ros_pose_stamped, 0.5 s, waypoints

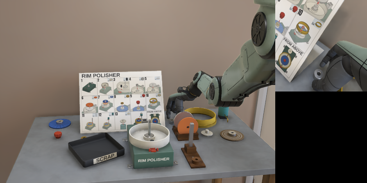R 777 -290 28, 3 24 -97, 99 -16 -1, 27, tips 20 24 149, 20 88 150, 8 53 89, -13 48 80. Base. Camera -268 572 643, 80 -50 -34, -53 -85 1
pose: {position: {x: 0.7774, y: -0.2896, z: 0.0279}, orientation: {x: -0.755, y: -0.645, z: -0.092, w: 0.082}}
gripper: {position: 0.0275}
thumb: {thumb_x: 0.0198, thumb_y: 0.0238, thumb_z: 0.1487}
index: {index_x: 0.0197, index_y: 0.0882, index_z: 0.1500}
middle: {middle_x: 0.0082, middle_y: 0.0526, middle_z: 0.0894}
ring: {ring_x: -0.0134, ring_y: 0.0483, ring_z: 0.0795}
base: {forward: 0.0000, left: 0.0000, turn_left: 0.000}

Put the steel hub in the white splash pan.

pose: {position: {x: 0.7774, y: -0.2896, z: 0.0192}, orientation: {x: -0.755, y: -0.644, z: -0.092, w: 0.081}}
gripper: {position: 0.0273}
thumb: {thumb_x: 0.0198, thumb_y: 0.0248, thumb_z: 0.1487}
index: {index_x: 0.0194, index_y: 0.0877, index_z: 0.1500}
middle: {middle_x: 0.0080, middle_y: 0.0526, middle_z: 0.0898}
ring: {ring_x: -0.0135, ring_y: 0.0490, ring_z: 0.0790}
